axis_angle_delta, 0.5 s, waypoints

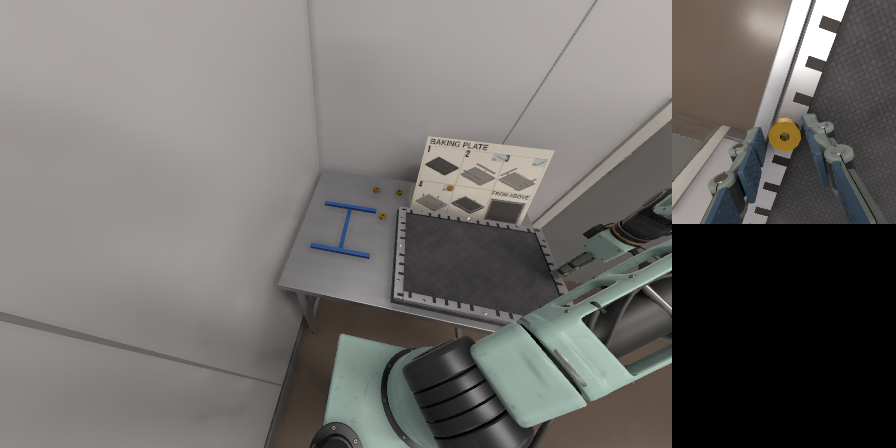R 446 -474 85, 0 0 -100, -54 84 0, 39. Base. Head 12 52. Camera -7 150 714, 60 13 -79, 21 -98 0

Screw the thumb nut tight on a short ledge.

position: 0.0 0.0 0.0; rotation: -0.04 -0.03 -1.00 0.3; gripper: 0.0
base: 0.0 0.0 0.0
